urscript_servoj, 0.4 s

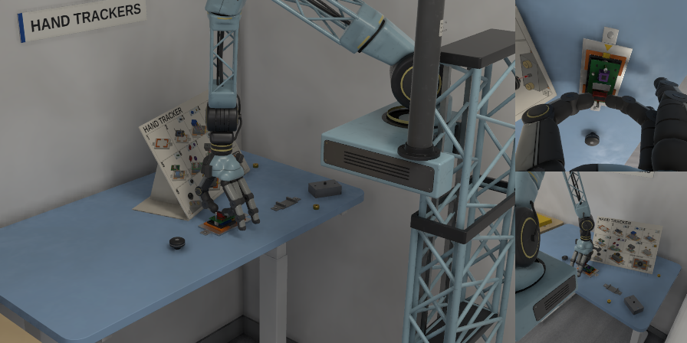R joints -32 52 -17 122 69 19 129, 549 170 894, -2 7 -100, -100 -9 1, 17, tips 0 -24 159, 30 98 175, 0 16 161, -30 95 176. Torso joints 694. Base. Camera -758 1565 1791, 60 -71 -38, -77 -64 0
servoj([-0.5619, 0.9036, -0.2984, 2.1307, 1.1988, 0.3235, 2.2475])
rq_move(227)
set_thumb([0.000, -0.024, 0.159])
set_index([0.030, 0.098, 0.175])
set_middle([0.000, 0.016, 0.161])
set_ring([-0.030, 0.095, 0.176])
set_torso([0.694])
set_base([0.000, 0.000, 0.0000])

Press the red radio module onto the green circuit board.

servoj([-0.5288, 0.9133, -0.2660, 2.1279, 1.2313, 0.3065, 2.2115])
rq_move(254)
set_thumb([0.000, -0.006, 0.148])
set_middle([0.000, -0.008, 0.146])
